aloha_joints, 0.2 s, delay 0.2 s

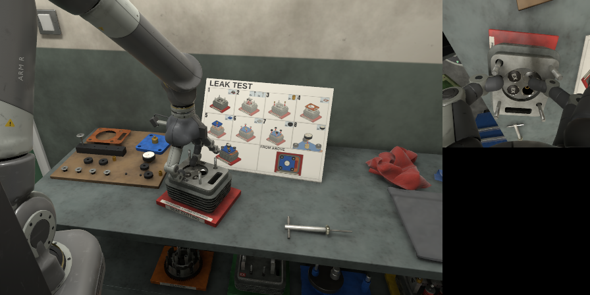R joints 18 18 -25 119 -3 53 -28, 408 -292 107, 0 0 -100, 82 -58 0, 39, tips 0 -33 158, 30 123 158, 0 30 160, -30 121 161. Torso joints 709. Base. Camera -328 -270 622, 85 -14 -52, -16 -99 0
[0.307, 0.316, -0.442, 2.071, -0.057, 0.922, -0.488, 0.26, 0.000, -0.033, 0.158, 0.030, 0.123, 0.158, 0.000, 0.030, 0.160, -0.030, 0.121, 0.161, 0.709, 0.000, 0.000, 0.000]

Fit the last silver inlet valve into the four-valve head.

[0.283, 0.244, -0.459, 2.034, -0.142, 1.042, -0.478, 0.26, 0.000, -0.033, 0.158, 0.030, 0.124, 0.157, 0.000, 0.030, 0.160, -0.030, 0.125, 0.157, 0.709, 0.000, 0.000, 0.000]
